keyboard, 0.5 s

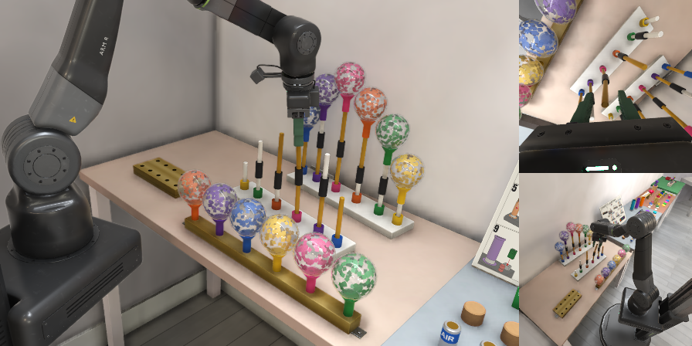R 106 398 1035, 9 98 15, 4 -15 99, 44. Base. Camera 661, 2 43 90, 100 -4 0

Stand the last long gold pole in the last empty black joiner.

> x40
